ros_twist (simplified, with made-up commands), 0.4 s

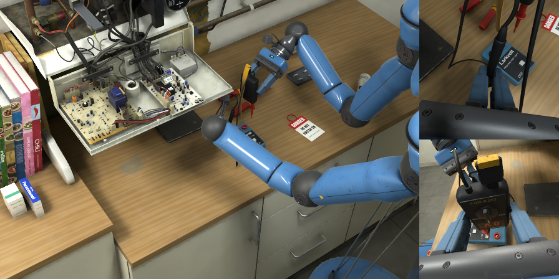R 516 -344 1006, 51 70 -50, 81 -59 0, 62. L 574 -213 928, -6 -71 -70, -97 21 -13, 11. Camera 377 1169 2312, 13 -69 -72, -98 -19 1

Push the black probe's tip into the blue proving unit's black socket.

right_twist: {linear: {x: 0.000, y: 0.000, z: 0.000}, angular: {x: 0.00, y: 0.00, z: 0.00}}
right_gripper: {position: 0.052}
left_twist: {linear: {x: -0.017, y: -0.130, z: 0.045}, angular: {x: -0.53, y: 0.34, z: 0.16}}
left_gripper: {position: 0.000}
